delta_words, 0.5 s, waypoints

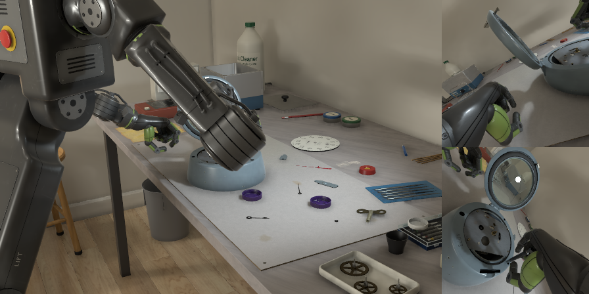R 46 463 1302, 35 93 13, 18 -20 96, 11, tips 17 29 107, 18 65 108, 6 44 74, -10 40 66, -22 39 60. L -171 528 1507, 37 93 -1, -79 31 -53, 3, tips 17 -34 107, 18 -60 107, 6 -43 74, -10 -40 66, -21 -39 59. Base. Camera 554, -1 33 94, 100 4 0

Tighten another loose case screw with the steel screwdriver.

R right 1 near 1 close 9t500505500i501491500m500500500r500500500l501500499 L right 0 open 1t500500500i500500500m500500499r500500500l500500500 B500500500
